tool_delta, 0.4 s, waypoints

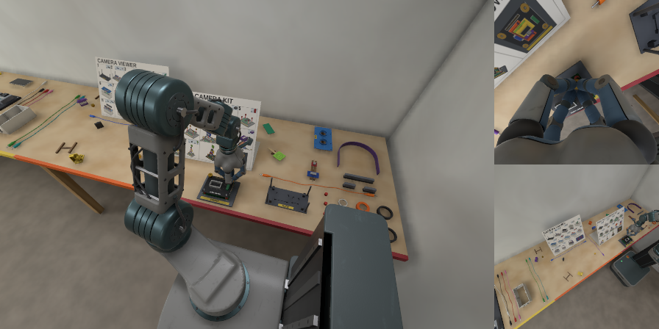R -64 676 498, 0 100 0, -9 0 -100, 9, tips 0 -14 158, 13 0 157, 0 14 158, -13 0 157. Base. Head -74 50. Camera 751, 0 77 64, 100 0 0

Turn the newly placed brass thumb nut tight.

R500500501500500438499t500500501i501500500m500500500r500500500 B500500500
